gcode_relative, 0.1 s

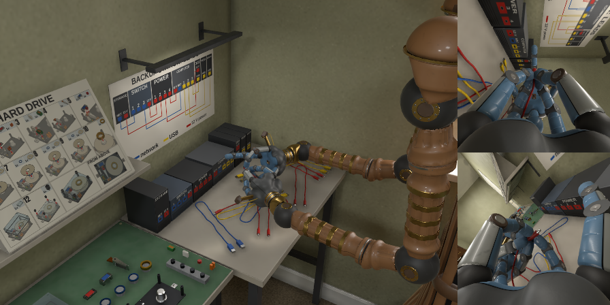R 688 -13 134, 47 88 0, 0 0 -100, 9, tips 0 -15 161, 116 0 177, 0 15 161, -115 0 177. L 659 -6 133, 80 -60 -1, 43 57 70, 1, tips 0 12 178, 10 0 179, 0 -9 179, -10 1 179. Base. Camera -9 1240 1011, 45 -74 -49, -85 -52 0

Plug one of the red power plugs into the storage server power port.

T1 G91 G1 X0.0 Y0.0 Z0.0 A0.0 B0.0 C0.0 S27.9
T1 M100 (thumb) 0.0 -1.2 -0.1
T1 M100 (index) 6.3 0.0 -4.3
T1 M100 (ring) -3.1 0.0 -2.4
T2 G91 G1 X0.0 Y0.0 Z0.0 A0.0 B0.0 C0.0 S0.0
